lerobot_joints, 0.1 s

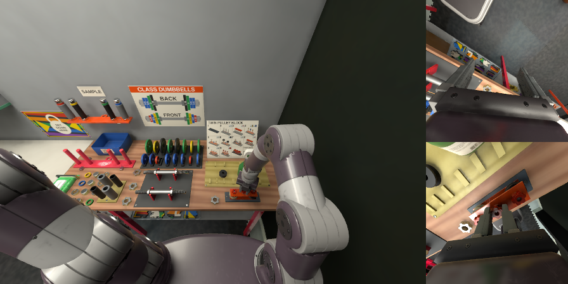R joints -4 19 34 108 1 18 -153, 379 -166 831, 0 0 -100, -40 -91 -1, 24. L joints 64 4 21 134 0 20 -39, 166 402 903, 0 -1 -100, -42 91 0, 94. Torso joints 659. Base. Camera 23 1 1538, 71 0 -70, 0 -100 0
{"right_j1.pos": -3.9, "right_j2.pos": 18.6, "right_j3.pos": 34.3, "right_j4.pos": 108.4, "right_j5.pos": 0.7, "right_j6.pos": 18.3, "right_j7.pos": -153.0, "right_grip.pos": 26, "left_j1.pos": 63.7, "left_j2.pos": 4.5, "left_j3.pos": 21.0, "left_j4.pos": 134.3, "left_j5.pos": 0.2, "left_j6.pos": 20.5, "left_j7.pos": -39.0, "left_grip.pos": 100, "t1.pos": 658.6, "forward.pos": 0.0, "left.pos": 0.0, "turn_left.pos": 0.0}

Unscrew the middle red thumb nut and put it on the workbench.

{"right_j1.pos": -3.8, "right_j2.pos": 18.3, "right_j3.pos": 34.3, "right_j4.pos": 108.5, "right_j5.pos": 0.8, "right_j6.pos": 18.8, "right_j7.pos": -167.6, "right_grip.pos": 0, "left_j1.pos": 63.7, "left_j2.pos": 4.5, "left_j3.pos": 21.0, "left_j4.pos": 134.3, "left_j5.pos": 0.2, "left_j6.pos": 20.5, "left_j7.pos": -39.1, "left_grip.pos": 100, "t1.pos": 658.7, "forward.pos": -0.2, "left.pos": 0.0, "turn_left.pos": 0.0}
